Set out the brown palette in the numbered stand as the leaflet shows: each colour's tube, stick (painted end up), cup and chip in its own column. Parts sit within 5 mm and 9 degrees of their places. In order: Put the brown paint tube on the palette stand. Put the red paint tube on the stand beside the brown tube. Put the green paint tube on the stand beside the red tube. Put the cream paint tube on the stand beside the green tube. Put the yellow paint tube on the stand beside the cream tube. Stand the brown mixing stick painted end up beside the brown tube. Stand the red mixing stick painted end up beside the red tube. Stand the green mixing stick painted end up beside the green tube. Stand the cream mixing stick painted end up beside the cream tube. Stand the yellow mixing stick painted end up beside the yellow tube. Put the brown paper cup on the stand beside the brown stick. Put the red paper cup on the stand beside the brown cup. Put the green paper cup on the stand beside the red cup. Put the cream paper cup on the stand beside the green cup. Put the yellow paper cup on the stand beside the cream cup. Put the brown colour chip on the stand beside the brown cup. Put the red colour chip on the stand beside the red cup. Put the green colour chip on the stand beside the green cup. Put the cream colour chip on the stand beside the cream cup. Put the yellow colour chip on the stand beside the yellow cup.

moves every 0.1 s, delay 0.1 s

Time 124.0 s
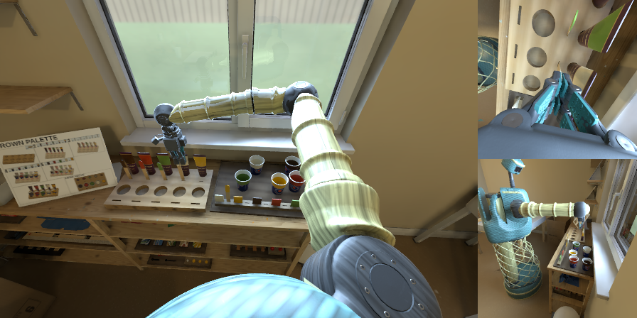C542 R434640408500600500504500600001e553563400 E463542

R500505499
R499505500
R499506500
R500506499
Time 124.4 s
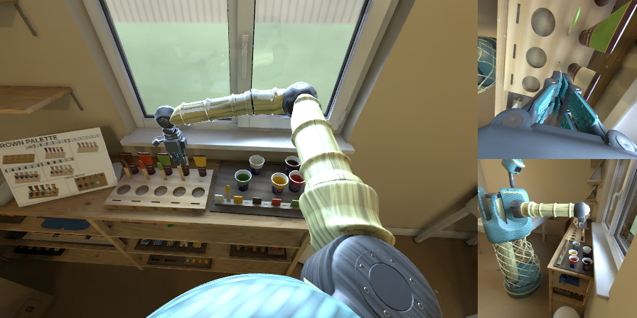C542 R434642408500600500504500600001e552564400 E463542

R500505499
R500505500
R500505500e502505500
R500505499e502505500
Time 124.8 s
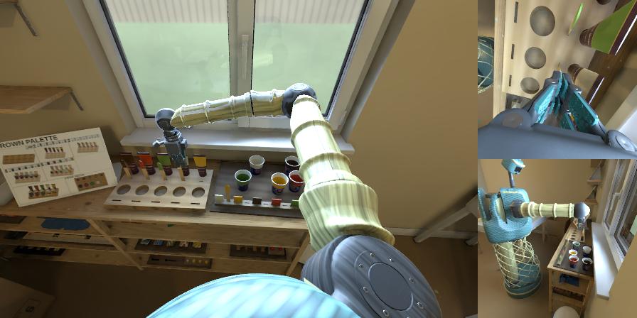C542 R434645408500600500504500600001e552565401 E463542

R500505499e501504500
R499503500
hold
hold
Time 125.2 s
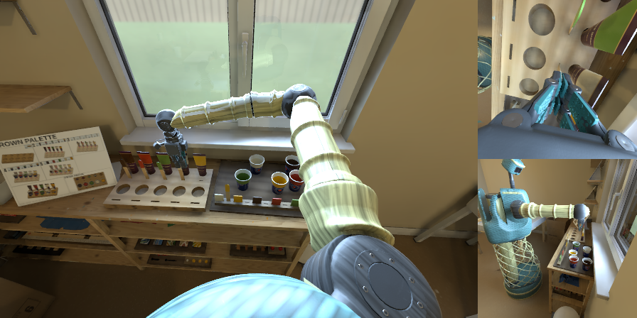C542 R434646408500600500504500600001e552566401 E463542

R500500499
hold
hold
R500500500500500500516
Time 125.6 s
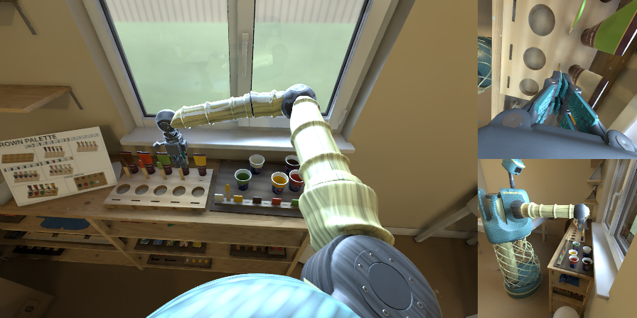C542 R434646408500600500504500600001e552566401 E463542

hold
hold
hold
R500498499
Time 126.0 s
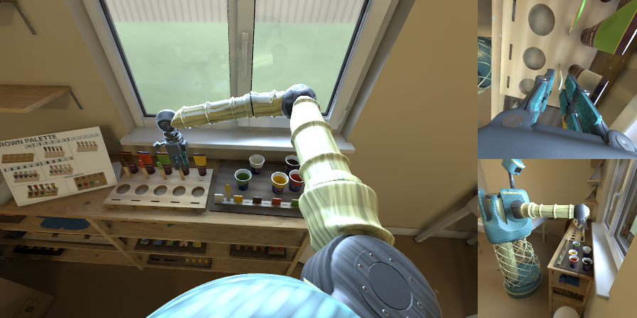C542 R434646408500600500504500600022e552566401 E463542

R500491499
R500482499
R501473499
R504468497
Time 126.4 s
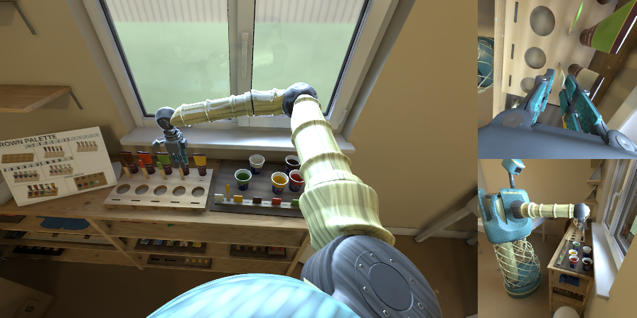C542 R434643408500600500504500600022e553564400 E463542

R517470490
R531476483
R541483479e544496493
R546488476500501500514e548500491
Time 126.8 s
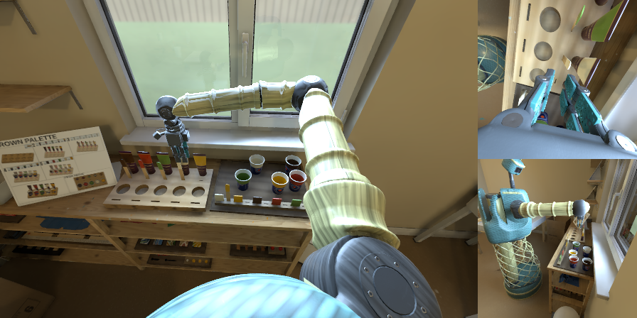C542 R441630405500600500504500600022e561558399 E463542

R548493475e550501489
R548495475499502499500e548503488
R549497474
R549499475499501499500
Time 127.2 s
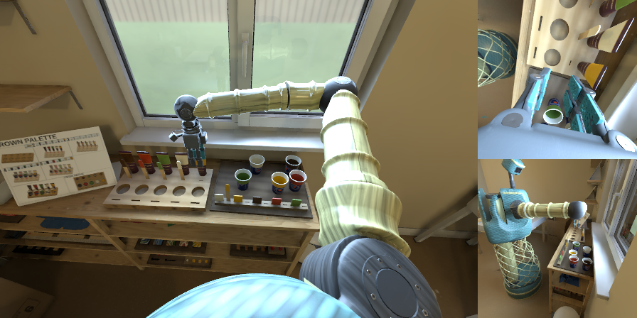C542 R461626394499600501506499600036e582559394 E463542

R548502475499501500500
R547505475499502500500
R542509478
R534514482
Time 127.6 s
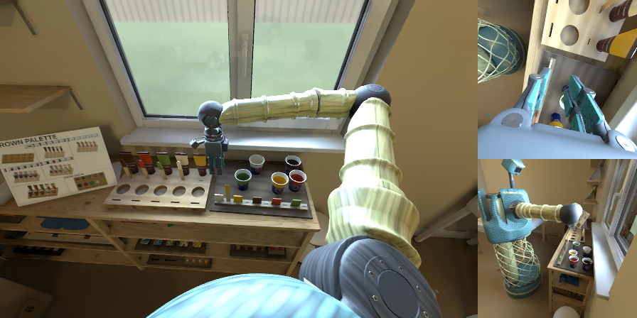C542 R482627384499600500508500600036e603561386 E463542

R521516488
R510514494e509510495
R503510498
R500506499
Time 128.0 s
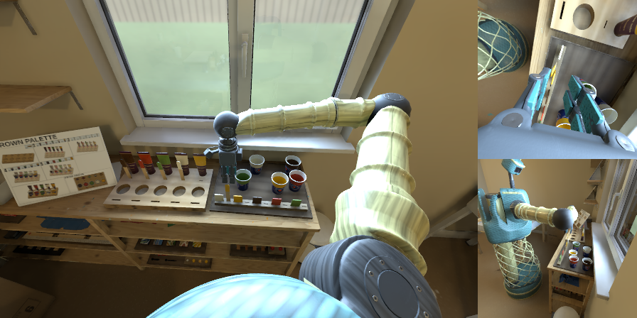C542 R492632379499600500508500600036e613565381 E463542

hold
hold
R500500500
hold
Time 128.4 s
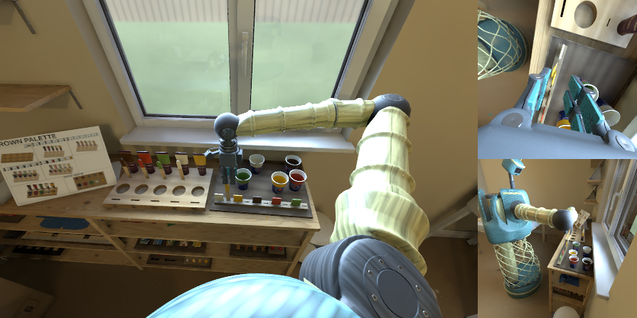C542 R493633379499600500508500600036e613565381 E463542

hold
hold
R500507498e497496501
R501515497500499499500
R501522497
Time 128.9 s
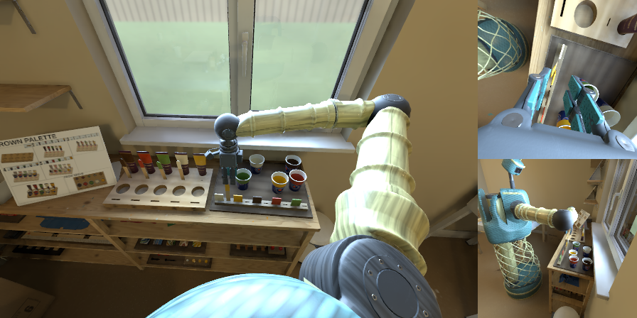C542 R493635379500600500508500600036e613566381 E463542

R500525498
R500518500
R500511500
hold
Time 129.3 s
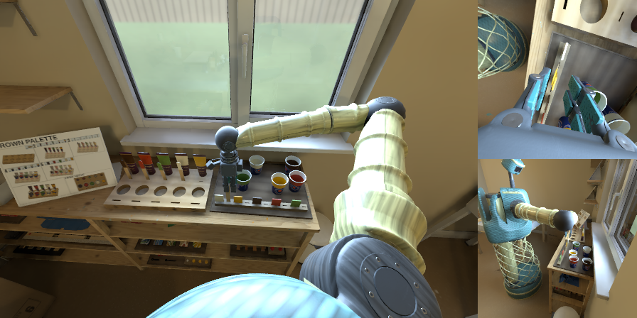C542 R493646378500600499507501600036e612568382 E463542

R499500499
R499499499501500500464
hold
R500500500
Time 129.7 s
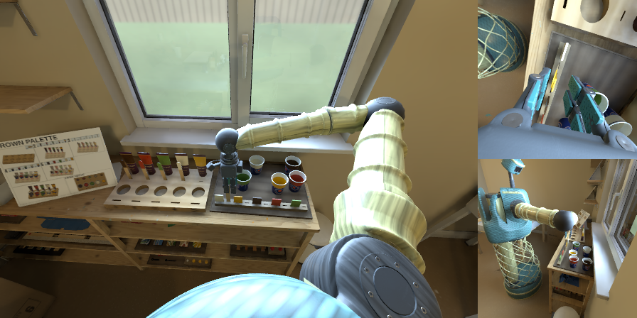C542 R493647378500600500507500600036e612568382 E463542

hold
hold
hold
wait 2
R500492499
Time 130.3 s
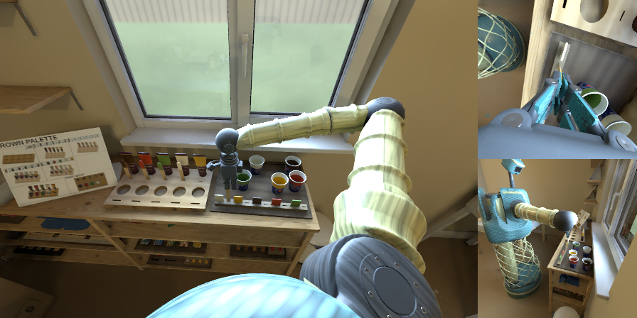C542 R493647378500600500507500600001e612569382 E463542

R499484499
R499475499
R498469500
R495460503e499489500
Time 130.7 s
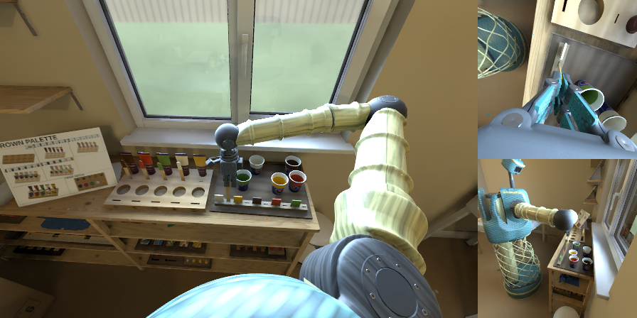C542 R493641378500600501507499600001e612567381 E463542

R490454508e491489504
R480458515e483484509
R471468522e472483514
R464485529e463489518
